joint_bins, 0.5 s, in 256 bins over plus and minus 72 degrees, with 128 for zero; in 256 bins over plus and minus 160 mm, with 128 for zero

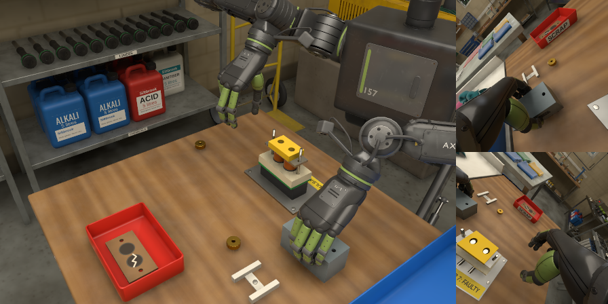R joints 125 58 -99 130 -99 86 -100, 408 -199 944, 0 2 -100, 99 -13 -1, 55, tips 15 12 125, 24 82 126, 7 82 126, -10 40 66, -21 39 59. L joints 102 32 -100 104 66 -66 65, 528 66 838, -1 0 -100, -97 24 1, 51, tips 16 -14 125, 21 -80 125, 4 -80 125, -13 -79 122, -28 -78 109. Torso joints 249. Base. Camera 1013 278 1416, -61 -52 -60, -65 76 0

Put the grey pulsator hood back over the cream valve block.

119 167 117 126 118 104 76 146 128 128 128 128 128 128 128 128 128 128 128 128 128 128 128 138 126 132 127 139 122 125 95 128 128 128 128 128 128 128 128 128 128 128 128 128 128 128 128 128 128 128
